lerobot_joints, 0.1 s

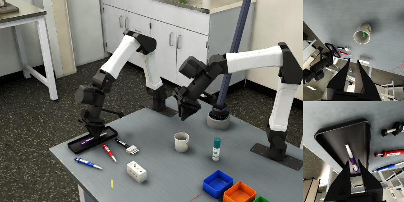R joints -7 14 114 26 90 4, 440 -342 878, 44 -5 -90, 18 98 3, 26. L joints 58 -3 104 42 97 31, 260 -16 1018, 42 -42 -80, 46 86 -21, 20. Camera 1185 632 1713, -66 -57 -49, -65 76 -2
{"right_j1.pos": -6.8, "right_j2.pos": 14.1, "right_j3.pos": 114.0, "right_j4.pos": 25.7, "right_j5.pos": 89.8, "right_j6.pos": 4.1, "right_grip.pos": 35, "left_j1.pos": 57.6, "left_j2.pos": -2.8, "left_j3.pos": 104.2, "left_j4.pos": 42.5, "left_j5.pos": 97.4, "left_j6.pos": 31.0, "left_grip.pos": 27}

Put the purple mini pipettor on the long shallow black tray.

{"right_j1.pos": -6.8, "right_j2.pos": 13.8, "right_j3.pos": 112.6, "right_j4.pos": 27.9, "right_j5.pos": 89.8, "right_j6.pos": 4.1, "right_grip.pos": 34, "left_j1.pos": 57.6, "left_j2.pos": -2.8, "left_j3.pos": 104.2, "left_j4.pos": 42.5, "left_j5.pos": 97.4, "left_j6.pos": 31.0, "left_grip.pos": 26}
